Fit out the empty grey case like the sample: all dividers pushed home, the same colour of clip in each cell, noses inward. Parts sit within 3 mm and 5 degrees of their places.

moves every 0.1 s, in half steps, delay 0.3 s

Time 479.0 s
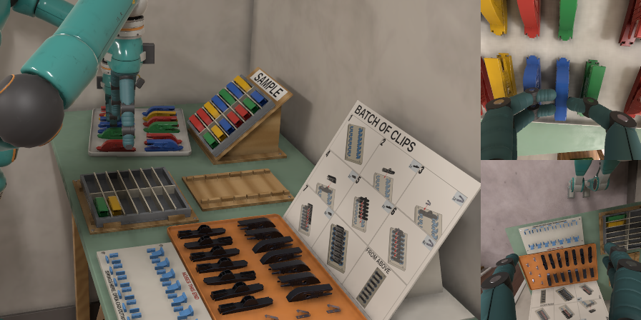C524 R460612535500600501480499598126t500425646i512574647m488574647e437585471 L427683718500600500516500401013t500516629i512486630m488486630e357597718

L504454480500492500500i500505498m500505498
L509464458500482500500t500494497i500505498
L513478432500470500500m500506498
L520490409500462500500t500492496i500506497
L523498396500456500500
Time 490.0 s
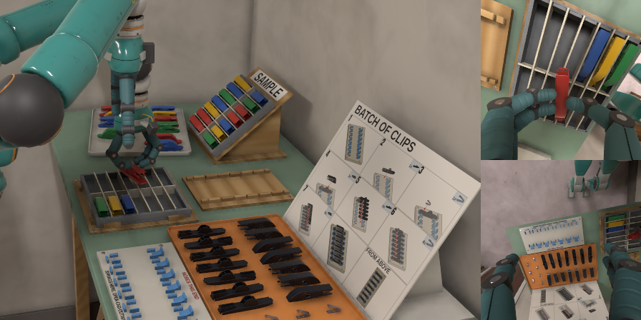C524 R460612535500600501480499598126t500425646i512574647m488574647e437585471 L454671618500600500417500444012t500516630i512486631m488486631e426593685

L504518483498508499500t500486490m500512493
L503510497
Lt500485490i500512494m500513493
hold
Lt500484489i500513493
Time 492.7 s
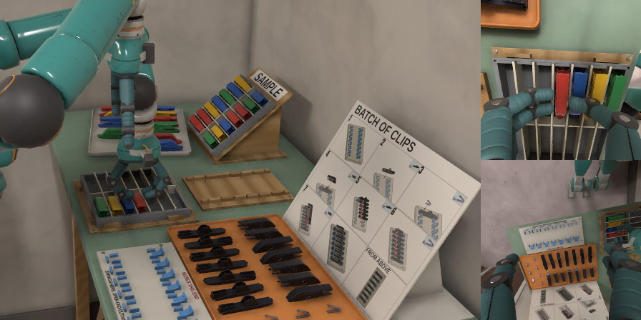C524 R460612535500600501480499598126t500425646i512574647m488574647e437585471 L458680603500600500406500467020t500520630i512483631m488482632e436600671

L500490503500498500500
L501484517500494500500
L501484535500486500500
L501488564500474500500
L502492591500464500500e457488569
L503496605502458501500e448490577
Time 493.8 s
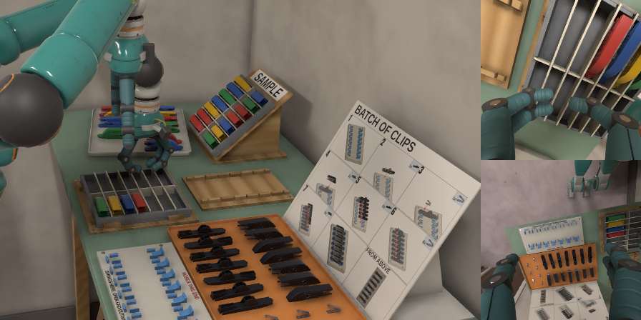C524 R460612535500600501480499598126t500425646i512574647m488574647e437585471 L458676631500600501425500433020t500519629i512482631m488482631e423596690

L503498610502454501500
L503498610500454500500e439498538
L503498610500456500500e442494532
L503498610500456500500
L502500609502456501500
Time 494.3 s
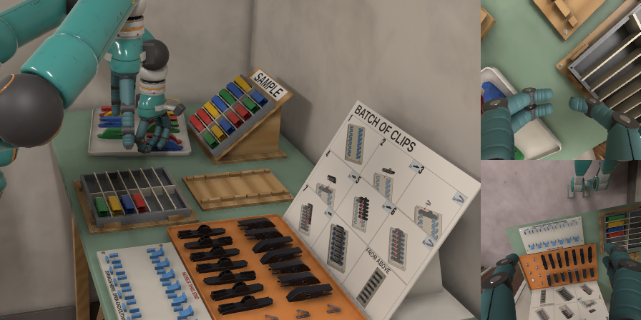C524 R460612535500600501480499598126t500425646i512574647m488574647e437585471 L459675661499600500460500408020t500519629i512482631m488482631e405597706

L503500608503458500500
L504502598501462498500
L502504581500468500500
L501508551500478500500
L501508524503490500500
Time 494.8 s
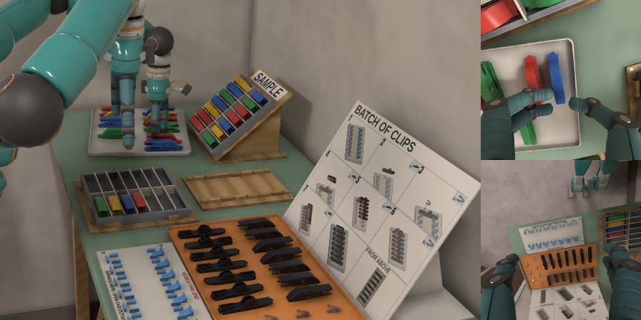C524 R460612535500600501480499598126t500425646i512574647m488574647e437585471 L459675691500600500500500400020t500519629i512482631m488482631e391597713

L501506508
L502502501500500500500
hold
hold
L500508497
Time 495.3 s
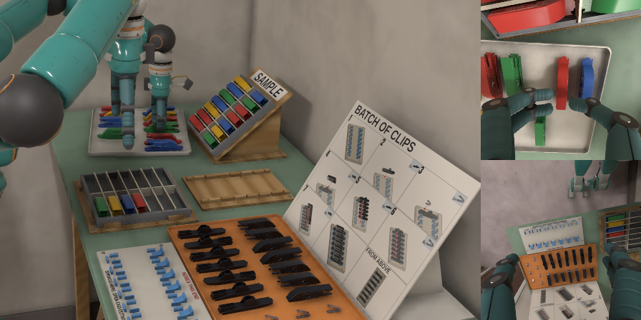C524 R460612535500600501480499598126t500425646i512574647m488574647e437585471 L460677701500600500513500401020t500519629i512482631m488482631e389598714

L500516497
L501522498
L501524498
L500522500
L500514500
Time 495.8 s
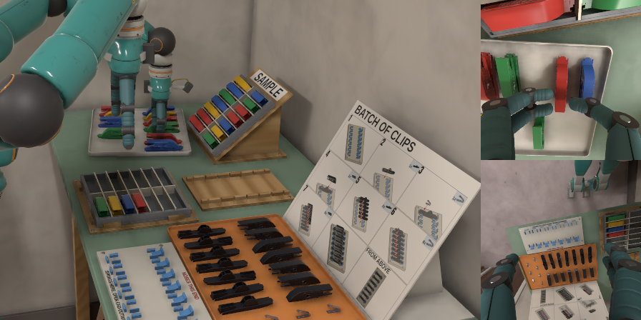C524 R460612535500600501480499598126t500425646i512574647m488574647e437585471 L460679701500600500513500401020t500519629i512482631m488482631e389599714

L500506500
hold
hold
Lt500495500i500506499m500505500
hold
Lm500505500
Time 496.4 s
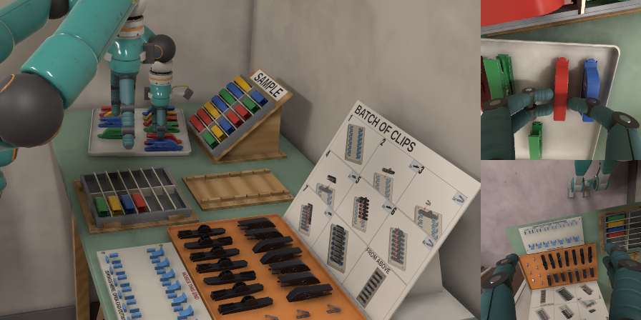C524 R460612535500600501480499598126t500425646i512574647m488574647e437585471 L460683701500600500513500401020t500519629i512482631m488482631e390600714

Lt500499499i500502499m500502499
Lt500498498i500502498m500502498
Lt500497498i500503498m500503498
L500496500
L500488500i500502500
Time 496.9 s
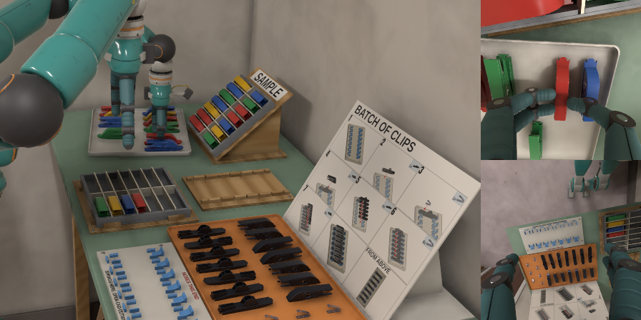C524 R460612535500600501480499598126t500425646i512574647m488574647e437585471 L460683701500600500513500401014t500516629i512485631m488485631e390600714

L501472498e497484497
L501456496501498498500t500496498i500503499m500503499
L501454480501490498500t500495498i500504499m500504499
L501464456502476501500i500504498
L503476429500462503500t500494497i500505498m500505498
L505488407500452500500t500493496i500506497
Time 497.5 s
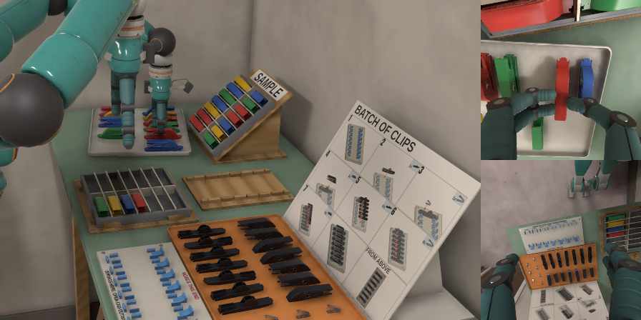C524 R460612535500600501480499598126t500425646i512574647m488574647e437585471 L460677700500600500514500401013t500516629i512486631m488486630e389598714

L504496396500444500500m500506497
L503498392500442500500t500492496i500507497e545486475
L504498390500442500500e550482469
L505498392498442499500t500491495m500507497
L504498390497440500500t500490494i500508496m500508496
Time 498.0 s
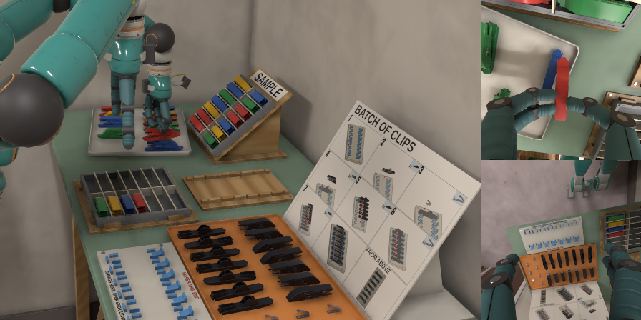C524 R460612535500600501480499598126t500425646i512574647m488574647e437585471 L461671680500600500549500413013t500516629i512486631m488486631e395595711

L504498390499440502500
L504500393500442500500e562486445
L503500392500442500500t500489493i500509495m500509496e560482438
L504498390500442500500
L504498390500440500500t500488492i500510495m500510495
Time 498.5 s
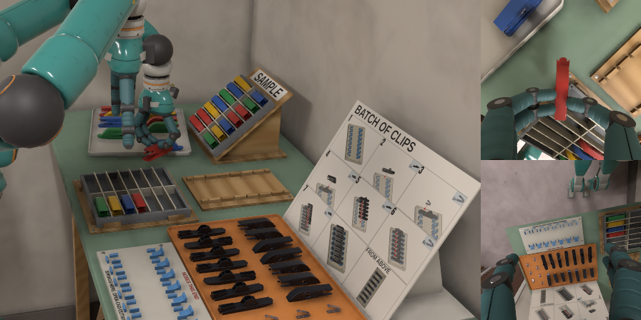C524 R460612536500600501480499598126t500425646i512574647m488574647e437585471 L462671650500600500587500451013t500516630i512486631m488486631e410592701

L504498393498442499500
L504500396498442499500
L504504409500450500500t500486491i500511494m500511494
L503512432500464500500e528494440
L501516459500478500500e518502460
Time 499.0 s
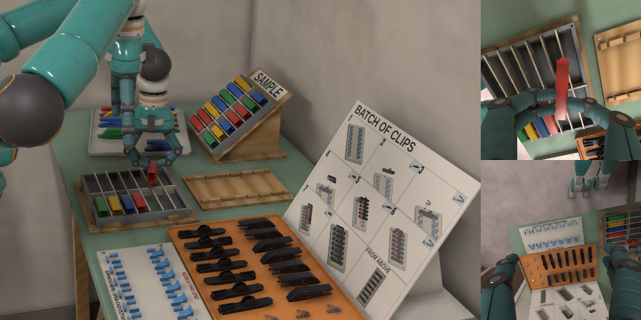C524 R460612535500600501480499598126t500425646i512574647m488574647e437585471 L463671620500600500600500503013t500516630i512486631m488486631e427589682

L500516484498490499500t500485490i500513494m500512494e509506484
L500512497
Lt500484489i500513493m500513493
L500502500
Lt500483488i500514492
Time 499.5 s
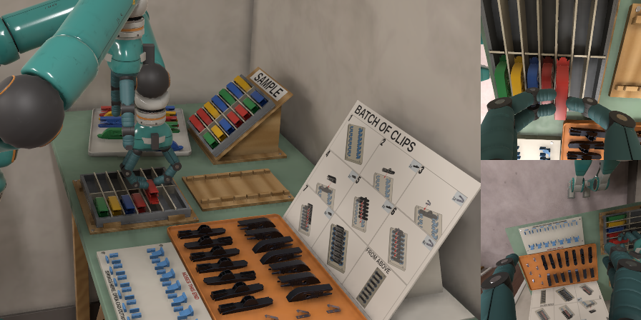C524 R460612535500600501480499598126t500425646i512574647m488574647e437585471 L464674604500600501595500532013t500516630i512486631m488486631e434589668

hold
Lt500482487i500515491m500514492
L500504500
L500508500
L502512501
L503516500
L501518498
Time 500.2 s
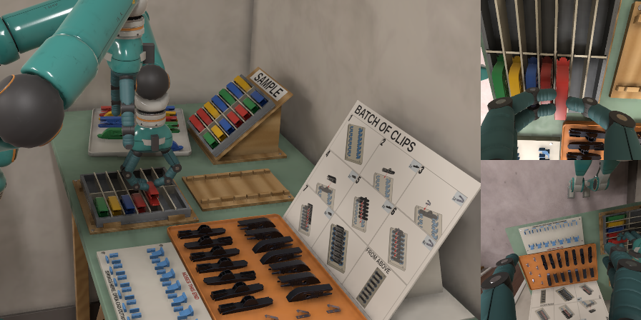C524 R460612535500600501480499598126t500425646i512574647m488574647e437585471 L464675604501600500595499532012t500516630i512486631m488486631e434589668

L500518500
L500514500
L500508500
hold
hold
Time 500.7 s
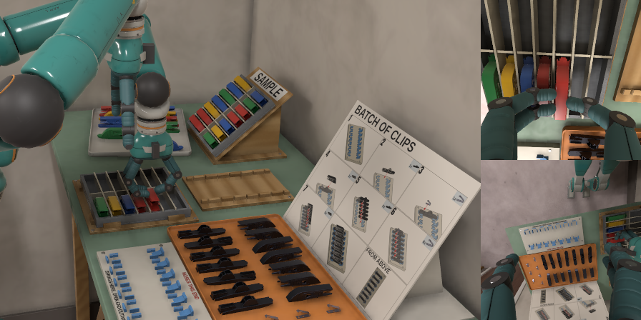C524 R460612535500600501480499598126t500425646i512574647m488574647e437585471 L464679604501600500595499532012t500516630i512486631m488486631e435592667

hold
Lt500490494i500508496m500508496
Lt500500499i500501500m500501500
Lt500502500i500499500m500498500
Lt500503500i500497500m500497500
Lt500504500i500495500m500495500
Lm500497500
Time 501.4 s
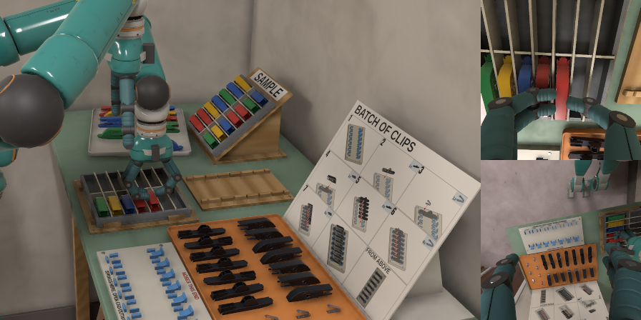C524 R460612535500600501480499598126t500425646i512574647m488574647e437585471 L464680604501600500595499532013t500516630i512486631m488486631e435592667

Lt500501500
Li500499499
L500498500i500500499
L500494500
L496488507500504500500
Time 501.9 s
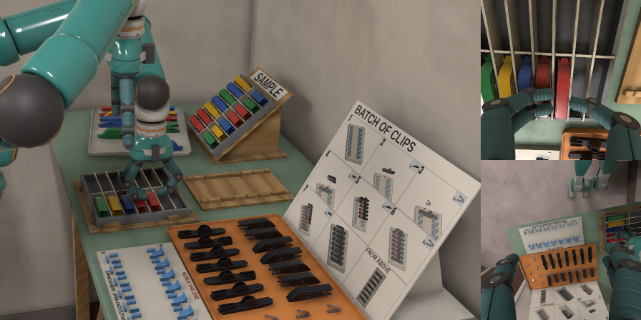C524 R460612535500600501480499598126t500425646i512574647m488574647e437585471 L464680604501600500595499532021t500520630i512482632m488482631e435592667

L492482522500510500500
L487484546500522500500
L479490574500536500500
L471496593500546500500
L468498602500550500500e440494586
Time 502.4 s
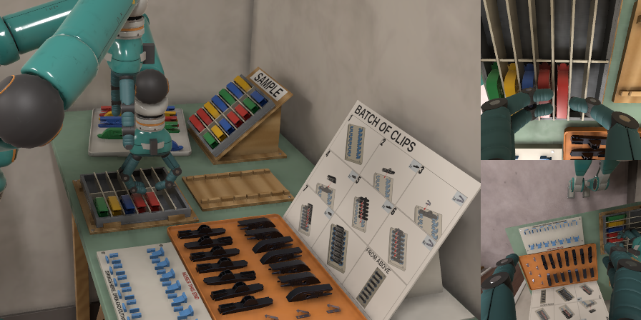C524 R460612535500600501480499598126t500425646i512574647m488574647e437585471 L463677608501600500596499527020t500520630i512482631m488482631e434591670

L468498602500552500500
L468498602502552501500
L467500603502552501500
L469498605502552501500
L469498605502552501500
